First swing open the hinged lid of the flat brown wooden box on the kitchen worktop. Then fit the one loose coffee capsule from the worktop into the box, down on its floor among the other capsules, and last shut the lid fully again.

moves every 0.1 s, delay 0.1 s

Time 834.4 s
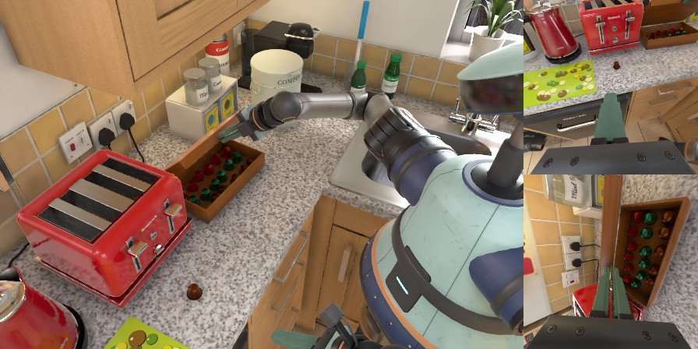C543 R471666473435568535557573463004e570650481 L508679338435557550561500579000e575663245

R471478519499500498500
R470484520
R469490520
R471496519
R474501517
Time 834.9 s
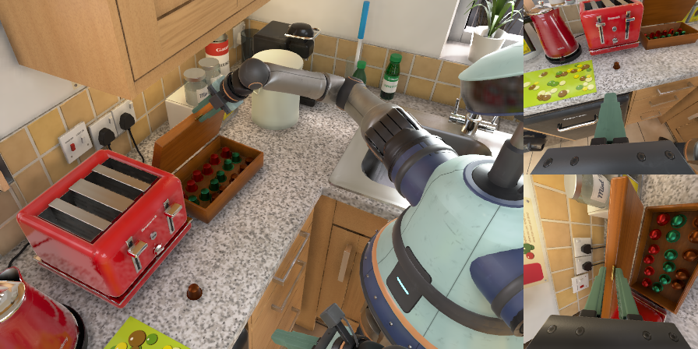C543 R455657483437570534559572462018e556641483 L508679338435557550561500579000e574663245

R478503515
R483501511
R490501506
hold
R499501501
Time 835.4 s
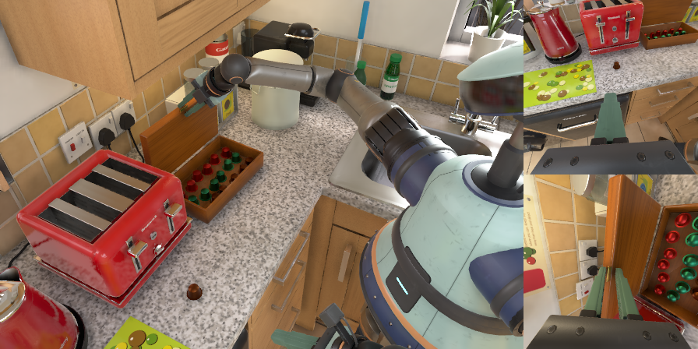C543 R448658488437570534559572463018e552637483 L508679338435557550561500579000e574663245

hold
hold
hold
R501500500
R502500499
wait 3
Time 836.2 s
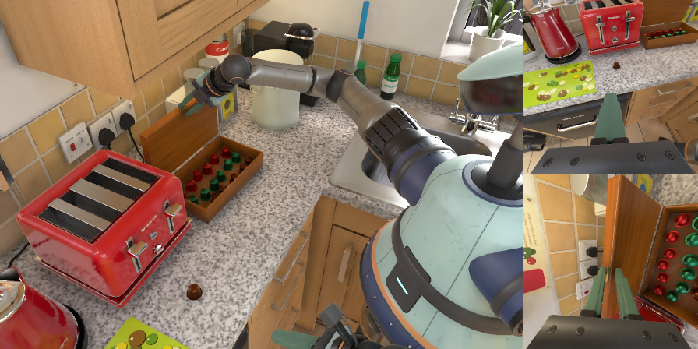C543 R448658488436569534558572463018e552637483 L508679338435557550561500579000e574663245

R507496496
R515492490500499500528
R523491480502496499500
R527494470505491497500
R525503460508484494500e511505500
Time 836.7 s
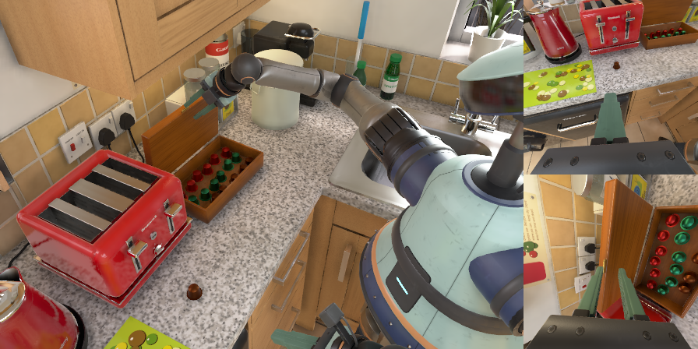C543 R457655479436569532562572469037e556642483 L508679338435557550561500579000e574663245

R521514453511479492500e510501501
R519520449512477492500e507499501
R518521449512476492500
R518521449512476491500
R517520448511476492500e490495500
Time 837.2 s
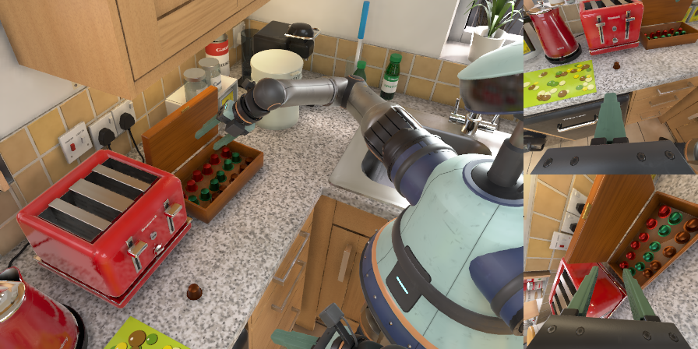C543 R468664452435573521576564515046e558641484 L508679338435557550561500579000e575663245

R515520449511477492500e481489499
R512519449511477492500e472478498
R507519449511477492500e462465495
R504520447511477492500
R500520447512477492500
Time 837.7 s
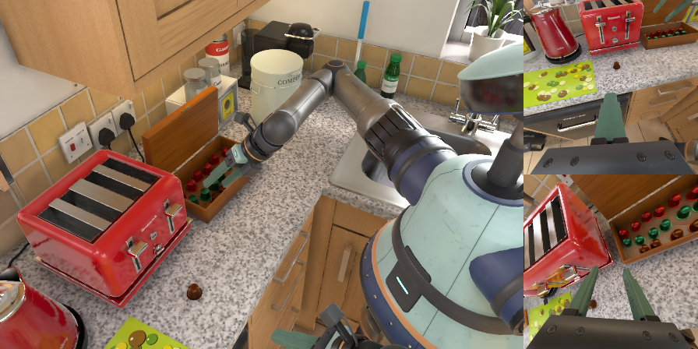C543 R473675423440579510567544559046e540625481 L508679338435557550561500579000e575663245

R495519449511478492500
R490519449511477492500e443447451
R487519449511477492500e449448439
R485519449512477492500e456458434
R485521451512477492500e464479437
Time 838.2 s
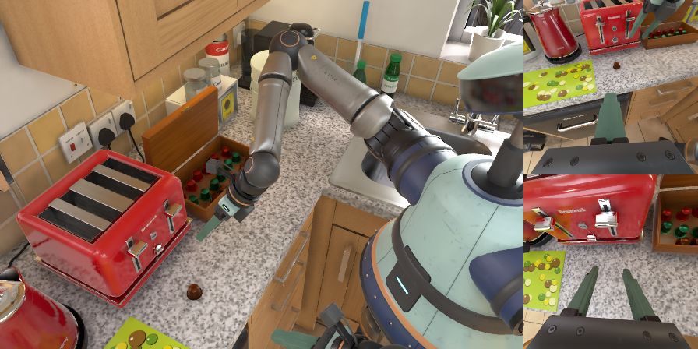C543 R467686395449586505540519590046e511598452 L508679338435557550561500579000e574663245

R485526459510477493500e472501451
R485531469509479493500e477512462
R487527482507484495500e484514473
R491520491505489497500e491510485
R496511497
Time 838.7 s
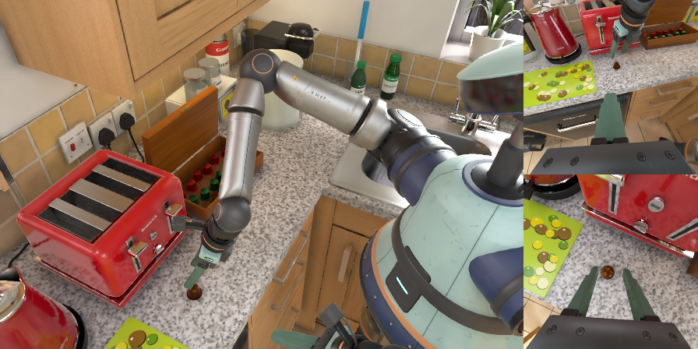C543 R461700381458591504509500600046e500602433 L508679338435557550561500579000e575663245

hold
hold
R499499500500500500500
hold
R500500500
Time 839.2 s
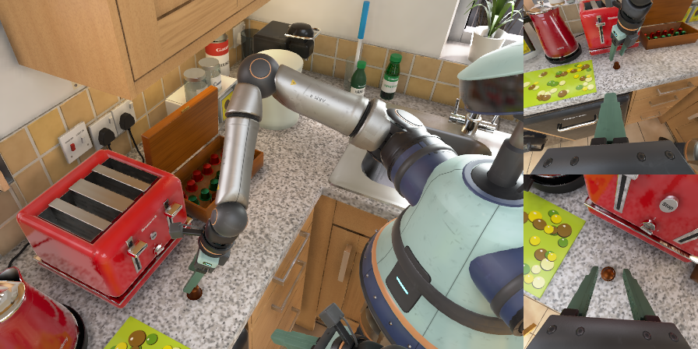C543 R460701380458591503508500600046e499602433 L508679338435557550561500579000e575663245

R500501500500499500497
R500504500500493500500
R500508499500488500500
R501510499500485500500
R501510498500484500500
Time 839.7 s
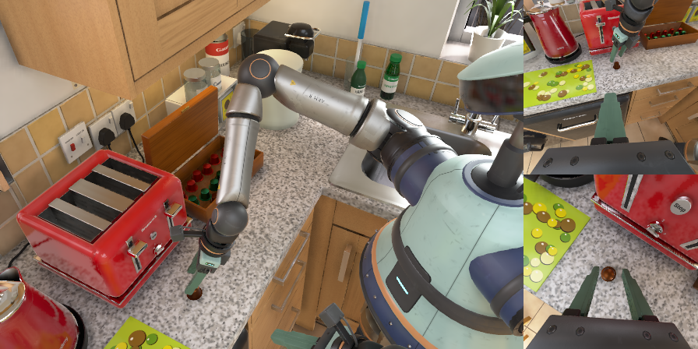C543 R460703380458591497493500600043e500603434 L508679338435557550561500579000e575663245

R501511498500484499500
R501511498500486499500
R500510500500492500500e499500497
R499509501e498497492
R499505500e498499492
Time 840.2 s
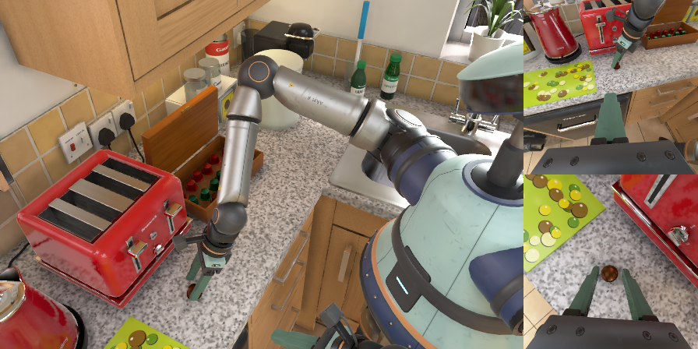C543 R460709380459591489473500596043e499604434 L508679338435557550561500579000e575663245

Re500499499
hold
R500500500500500500497
R500500500500500500496
hold
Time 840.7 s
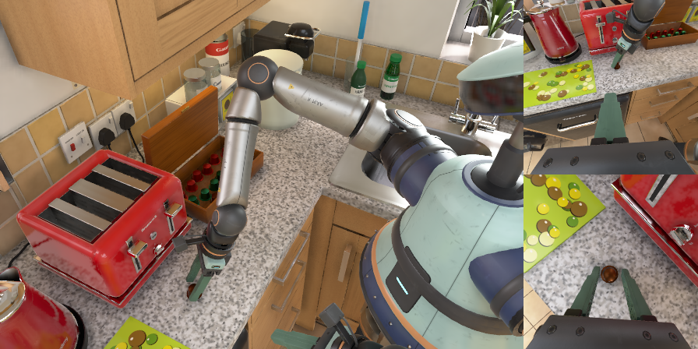C543 R460710380459591489473500596039e499604434 L508679338435557550561500579000e574663245

R500500500500500500497
hold
R500500500500500500497
hold
R500500500500500500497
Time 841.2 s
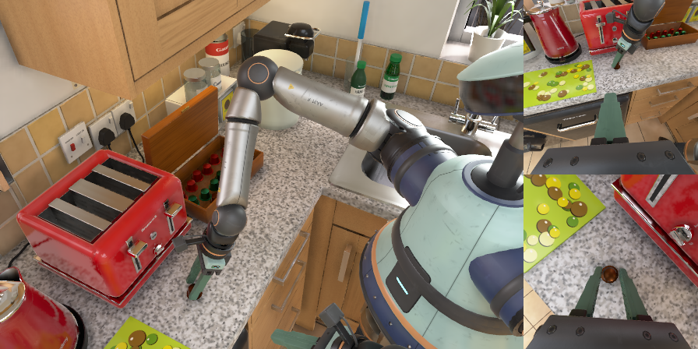C543 R460710380459591489473500596033e499604434 L508679338435557550561500579000e574663245

hold
R500500500500500500497
hold
R500500500500500500497
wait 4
R501492499
